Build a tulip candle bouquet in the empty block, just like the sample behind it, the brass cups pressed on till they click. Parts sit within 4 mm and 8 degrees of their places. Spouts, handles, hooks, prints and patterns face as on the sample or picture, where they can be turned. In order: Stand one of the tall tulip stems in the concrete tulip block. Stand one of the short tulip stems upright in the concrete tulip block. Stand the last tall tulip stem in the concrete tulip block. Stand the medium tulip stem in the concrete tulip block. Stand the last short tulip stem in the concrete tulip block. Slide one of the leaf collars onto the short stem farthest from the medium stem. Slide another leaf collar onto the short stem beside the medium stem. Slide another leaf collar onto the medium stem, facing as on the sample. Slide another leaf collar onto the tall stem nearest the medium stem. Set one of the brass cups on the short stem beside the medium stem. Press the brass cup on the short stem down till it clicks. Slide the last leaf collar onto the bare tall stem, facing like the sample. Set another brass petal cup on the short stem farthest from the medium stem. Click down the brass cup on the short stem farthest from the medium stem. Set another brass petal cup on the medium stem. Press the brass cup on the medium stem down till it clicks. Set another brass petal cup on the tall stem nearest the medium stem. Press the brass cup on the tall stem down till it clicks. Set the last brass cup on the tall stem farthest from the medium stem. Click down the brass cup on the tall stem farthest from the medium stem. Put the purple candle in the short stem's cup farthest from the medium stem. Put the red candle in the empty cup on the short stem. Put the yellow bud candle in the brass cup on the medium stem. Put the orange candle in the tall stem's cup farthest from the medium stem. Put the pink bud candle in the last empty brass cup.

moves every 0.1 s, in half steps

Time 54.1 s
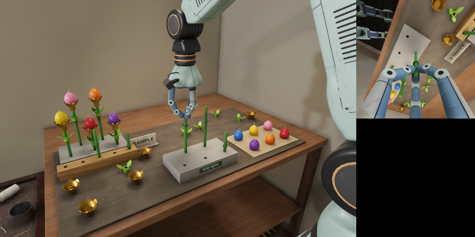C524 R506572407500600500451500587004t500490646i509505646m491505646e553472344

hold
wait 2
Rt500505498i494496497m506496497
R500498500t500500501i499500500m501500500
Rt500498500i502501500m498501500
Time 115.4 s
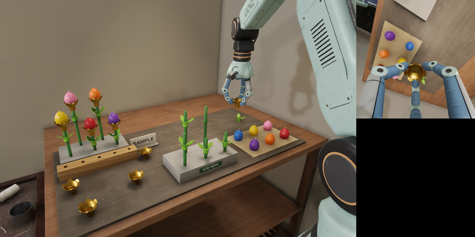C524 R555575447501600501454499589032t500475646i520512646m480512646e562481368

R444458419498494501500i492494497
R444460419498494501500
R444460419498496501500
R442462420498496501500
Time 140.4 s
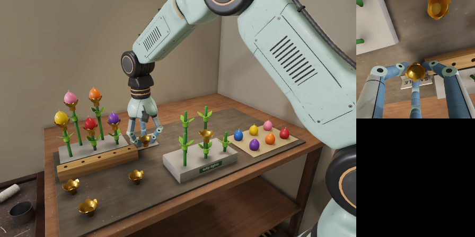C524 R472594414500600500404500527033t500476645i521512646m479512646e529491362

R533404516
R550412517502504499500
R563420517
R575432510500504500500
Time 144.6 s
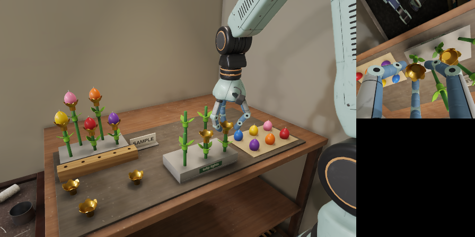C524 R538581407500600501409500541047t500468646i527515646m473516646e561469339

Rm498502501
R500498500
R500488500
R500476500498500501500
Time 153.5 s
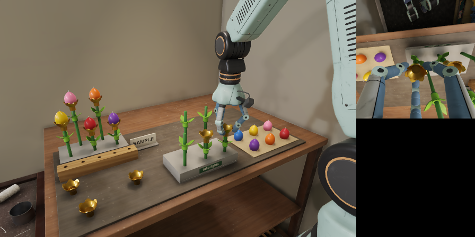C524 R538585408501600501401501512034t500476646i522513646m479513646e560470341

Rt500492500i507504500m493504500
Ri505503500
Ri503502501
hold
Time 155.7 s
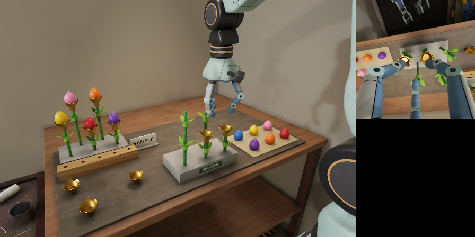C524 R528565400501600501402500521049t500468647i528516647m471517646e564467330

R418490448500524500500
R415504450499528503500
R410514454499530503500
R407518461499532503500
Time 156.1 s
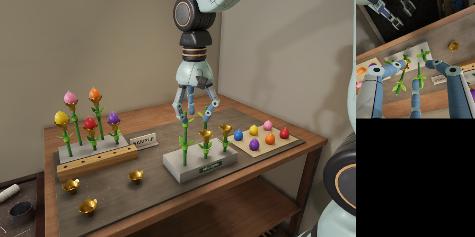C524 R509566390501600501409500541049t500468647i528516647m471517646e563468331

R407522465498532501500
R406528468498530501500
R406534472499528503500
R409540478499526503500
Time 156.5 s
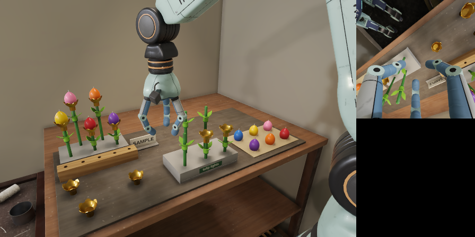C524 R488572383501600501420500560049t500468647i528516647m471517646e554471337

R413548485499524503500
R417558489499520503500
R428572493499514503500
R445582495499510503500
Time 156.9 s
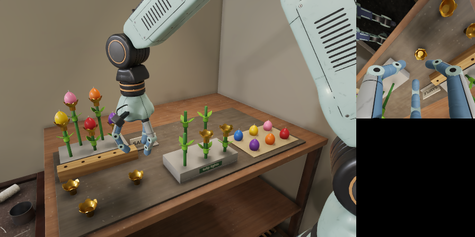C524 R472585381500600500429500570049t500468647i528516647m471517646e539477344

R468582499
R487574500501502502500
R496556502
R500536500
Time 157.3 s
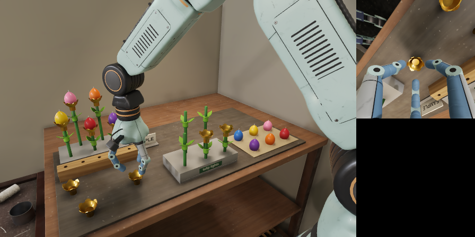C524 R469599381500600500430500572049t500468647i528516647m471517646e530484348

R500518500
hold
hold
hold
R501512502500502500500
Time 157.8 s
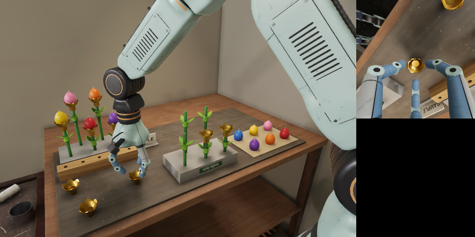C524 R469601381499600500430499572049t500468647i528516647m471517646e529484349

R501524502500504500500
R500528500500506500500
R500526500
R500518500500502500500
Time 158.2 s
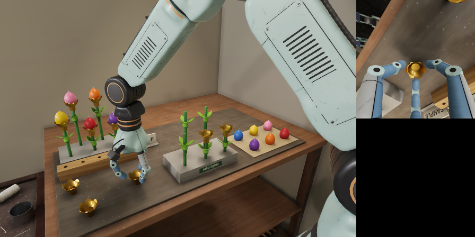C524 R469606381499600500433499574049t500468647i528516647m471517646e527486350

R500508500t500506500i495497500m504497501
R500504500m508495501
R500504500t500506500m504498501
Rt500504500i496498500m505497500
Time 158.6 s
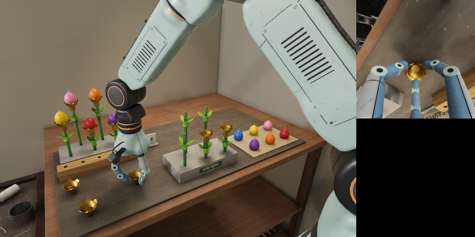C524 R469608381499600500433499574038t500473647i524514647m476513647e526487350

Rt500504499i495497499m504498498
Rt500502500i497499500m503498500
Rt500504498i496498498m505497498
R500496500t500507497i492495496m508495496
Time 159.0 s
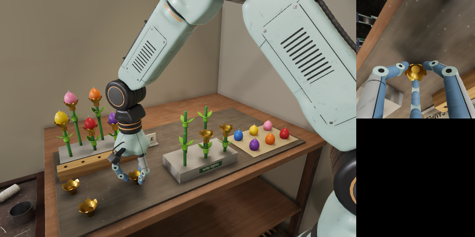C524 R469608381499600500433499574035t500475647i522513647m478513647e526487350

R500478500t500509496i490494495m511494495
R503458501t500508497
R513438502500502500500t500505499i494496498m507496498
R523424506500504500500
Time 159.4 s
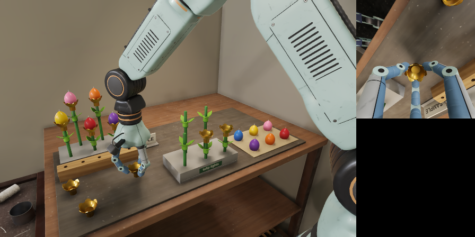C524 R470600381499600500433499575032t500477646i521512646m479512646e530483348

R536416508500506500500t500505498
R549416511500508500500t500507498i492495497m508496497
R555420514499510498500t500507497
R559422514499512498500i491495496m509495496
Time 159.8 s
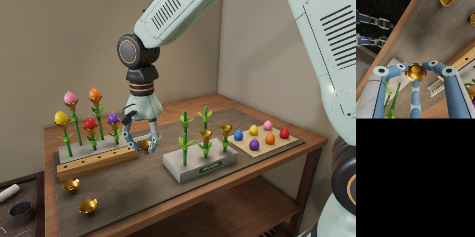C524 R480581383499600500438499578032t500477646i521512646m480512646e543475343

R562426515499514498500m508495496
R565428516499516498500
R567432516499516498500t500508497i490494496m509494496
R569440516500514500500
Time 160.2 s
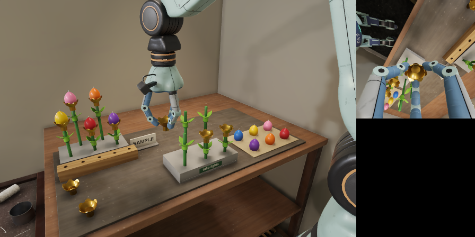C524 R492567386499600500446499584032t500477646i521512646m480512646e556470336

R562464515500510500500
R549492512499506498500
R528514506501504497500t500507498i492495497m508495497
R508524503t500505498i494496498m506496498
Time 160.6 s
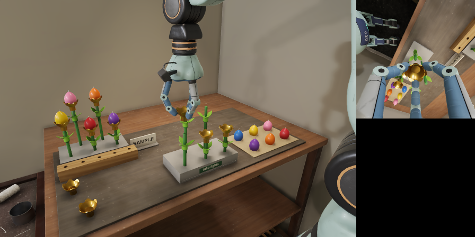C524 R505562389499600500452499588031t500477646i521512646m480512646e562468332

R500518500
hold
hold
hold
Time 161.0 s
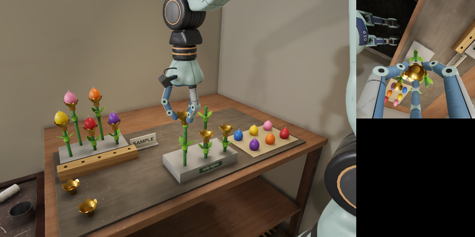C524 R505564389499600501452499588032t500476646i521512646m479512646e562468332

R498514501
R498528501
R499530498
R499524498
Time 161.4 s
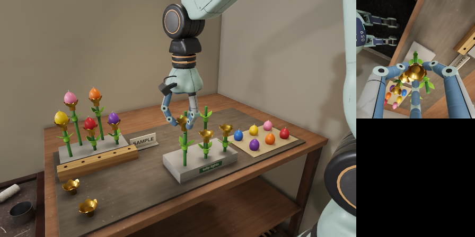C524 R504570389499600500452499588032t500476646i521512646m479512646e560468334

R500516500
R500512500
R500508500
R500506500
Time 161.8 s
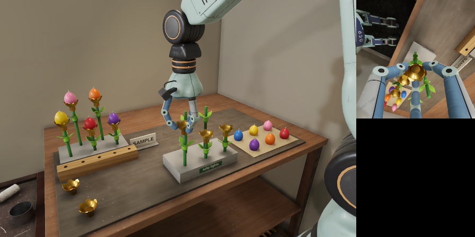C524 R504572389499600501452499588032t500476646i521512646m479512646e559469335

R500504500
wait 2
R500498500
Rt500504499i495496498m505497498
R500498500t500501499i498499499m502499499
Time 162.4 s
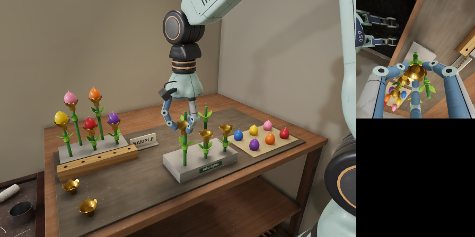C524 R504572389499600501452499588032t500477646i521512646m479512646e559469335

Rt500499500i501501500m499501500
Rt500497500i502502500m498501500
Rt500498500i502501500m498501500
hold
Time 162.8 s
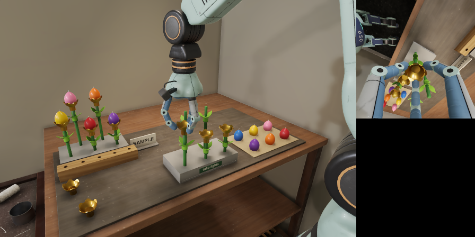C524 R504572389499600501452499588037t500474646i523514646m478513646e559469335

Rt500495500i505503500m495503500
Rt500492500i506503500m493504500
hold
Ri503502500
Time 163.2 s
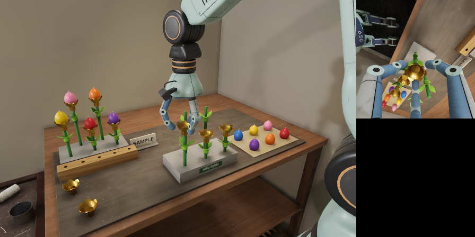C524 R504572389499600501452499588050t500467646i528516646m472516646e559469335

hold
Ri501501500
R500498500
R500486500
R500474500499500498500
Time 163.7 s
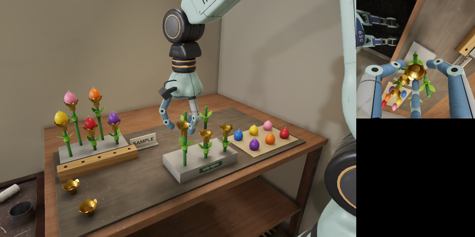C524 R504571389499600501452499588053t500466646i530517646m470517646e560469334

R500470500
R500472500
R500484500
hold
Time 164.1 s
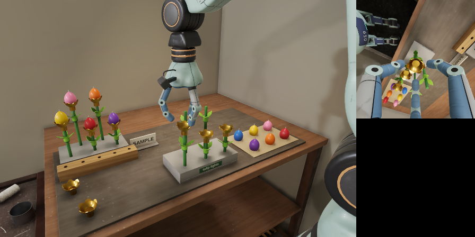C524 R504565389500600500452500588053t500466646i530517646m470517646e561468333

R499500503
hold
R500500500501500502500t500505500i495497500m505497500
R501498497507500505500t500511500i490494500m510494500
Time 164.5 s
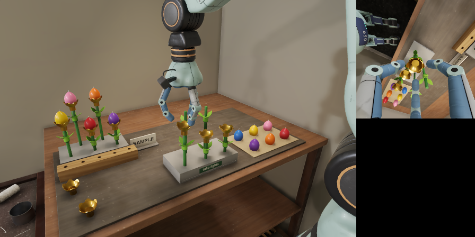C524 R504565389500600500452500588051t500466646i529517646m471517646e561468333

R502498495515500508500t500511500i490494500m510494500
R502498495512500505500t500511500i490494500m510494500
R501500497504500503500t500511500i490494500m510494500
R499502503t500511500i490494500m510494500
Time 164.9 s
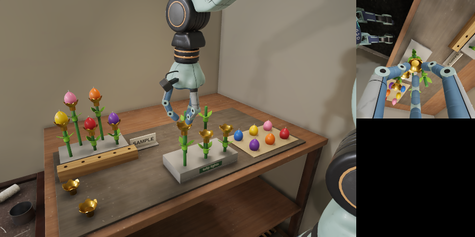C524 R504565388496600508452491587024t500480646i518510647m483510647e565467329

R499504503t500502500i497498499m503498499
R500504500t500506498i492495496m509495496
R502504499t500501499i498499499m502499499
R500514500t500507498i492496497m508496497
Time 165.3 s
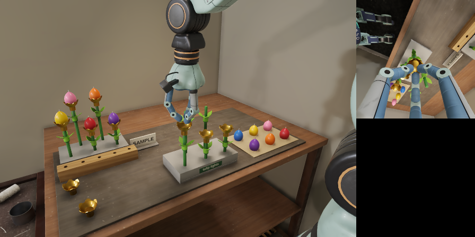C524 R504566389496600508452491587007t500488645i510505645m491505645e564467330

R500524500t500502501i500500502m500500502
R500524500i499500502m501500502
R500520500t500502501i500500502m501500502
R500520500t500504501i497498501m503498501
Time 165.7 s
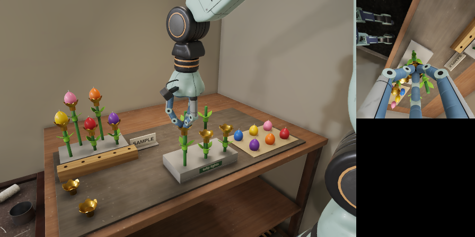C524 R504571389496600507452491587003t500490646i509505646m492505646e563468331

R500522500i496498500m504498500
R502524499t500504500i496498500m503498500
R501526497t500503499i496497498m505497498
R500530500t500508496i490493494m511493493
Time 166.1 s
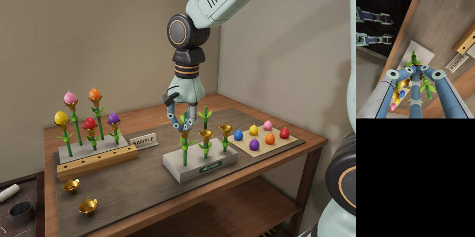C524 R504574389495600508452491587000t500494647i506504647m494504647e561468332

R500532500t500513493i484490489m517489488
R500534500t500513492i483490488m518488487
R502532499
R502516499t500512493m517489488
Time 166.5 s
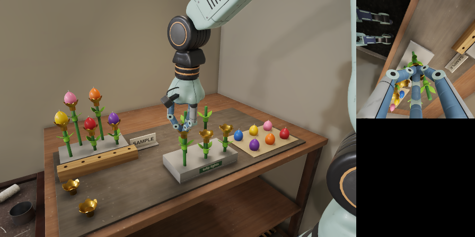C524 R504575389495599509452490587000t500495646i505504646m495504646e561468332

R500498500m517489489
R500478500
R500462500
R500460500m518489488
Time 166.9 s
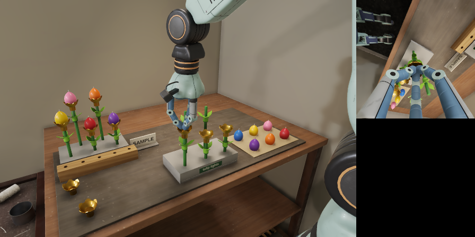C524 R504570389496600508452491587000t500494646i506504646m495504647e563468331

R500470500
R498482501
R500494500
hold
